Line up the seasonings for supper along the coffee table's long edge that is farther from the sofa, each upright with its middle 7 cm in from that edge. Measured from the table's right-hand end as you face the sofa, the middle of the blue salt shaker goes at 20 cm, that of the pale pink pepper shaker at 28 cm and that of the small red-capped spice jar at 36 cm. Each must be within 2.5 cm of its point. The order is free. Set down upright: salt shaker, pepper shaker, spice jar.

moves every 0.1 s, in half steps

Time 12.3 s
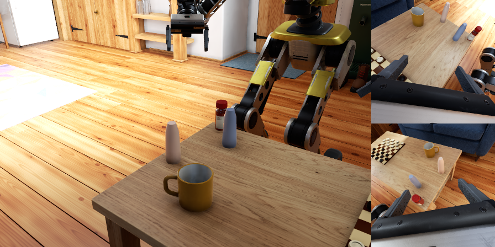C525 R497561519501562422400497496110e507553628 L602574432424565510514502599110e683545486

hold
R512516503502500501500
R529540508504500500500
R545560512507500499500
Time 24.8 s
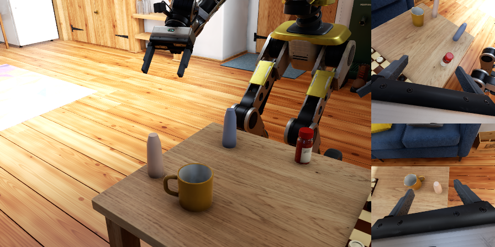C525 R481562457473569432407500537092e500549562 L602574432424564510514502599110e683545486

R500508500e504512500 L500508500e500508500
R500520500e504524500 L500520500e500520500
R500534500e502536501 L500534500e500534500
R498544499e499542502 L500544500e500542500
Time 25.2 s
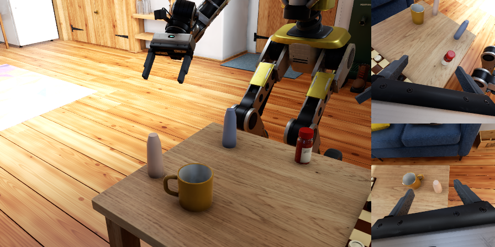C525 R481568457473568432407500536092e501554562 L602580432424565510514502599110e683550487

R500556500e501548503 L500554500e497548501
R500552500e501546503 L500552500e497546501
R500544500e501544503 L500544500e500542500
R500538500e500542500 L500538500e500540500
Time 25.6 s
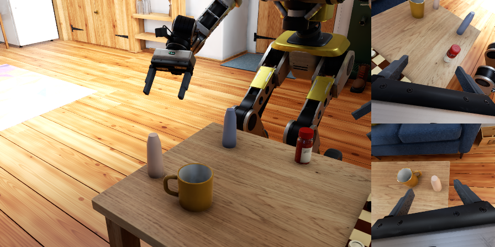C525 R481578457473568432407500537092e501564562 L602591432424564510514502599110e683560487

R500542500e499542502 L500542500e500542500
R500542500e499542502 L500540500e500542500
R500540500e500542500 L500540500e500542500
R500540500e500542500 L500540500e500542500
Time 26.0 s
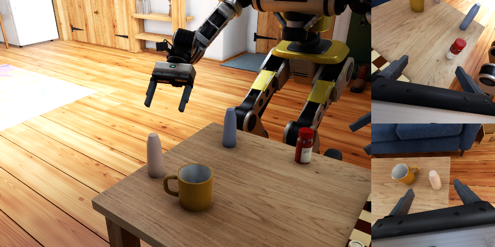C525 R481588457473568432407500537092e501573562 L602600432424564510514502599110e683569487

R500542500e499542502 L500544500e500542500
R500538500e500540500 L500538500e501540498
R500526500e499536497 L500526500e503534497
R500512500 L500512500e501520498
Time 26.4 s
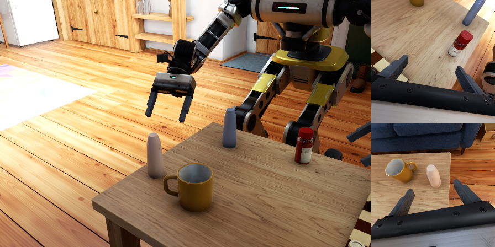C525 R481595457473568432407500537092e501582562 L602607432424565510514502599110e683577487

Le500506500
hold
L500502500
hold
hold
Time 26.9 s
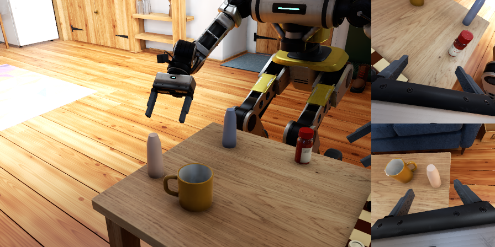C525 R481595457473568432407500537092e500583562 L602607432424565510514502599110e683578487

R492520482500498500500
R484542461
R480554449
R482556445497498501500e509478463
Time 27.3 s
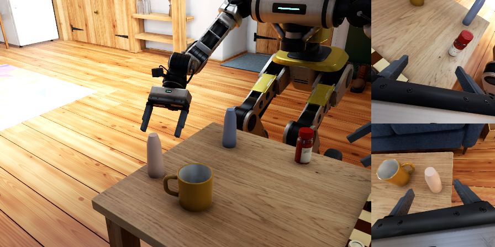C525 R478604449474569432407500535092e503581557 L602607432424565510514502599110e683578487

R483552447e508474460
R481544456498500499474
R487536464
R490528472
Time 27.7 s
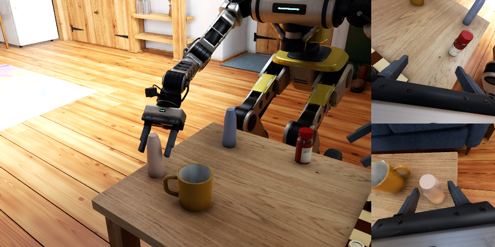C525 R474613440475568431406500535066e505576548 L602607432424565510514502599110e683578487

R494516482499500502500
Re498490495
hold
hold
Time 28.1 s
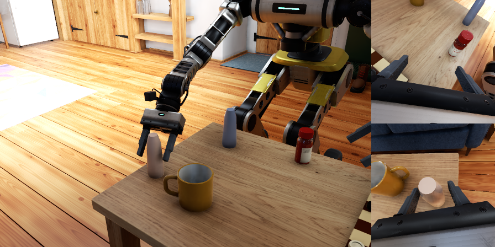C525 R473614438474568431406500535066e506574546 L602607432424565510514502599110e683578487

hold
hold
R500500500500500500460
R500500500500500500460
R500500500500500500460
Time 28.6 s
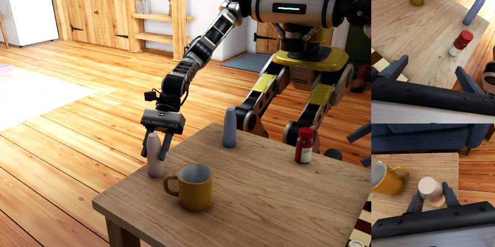C525 R473614438474568431406500535041e506574546 L602607432424565510514502599110e683578487

R500500500500500500490
R500494500500500500490
R500478500500500500490
R500458500
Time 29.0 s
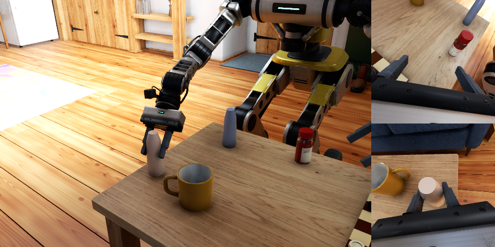C525 R473611439474568431406500535041e505573546 L602607432424565510514502599110e683578487

R500444500
R500448500
R498470499
hold
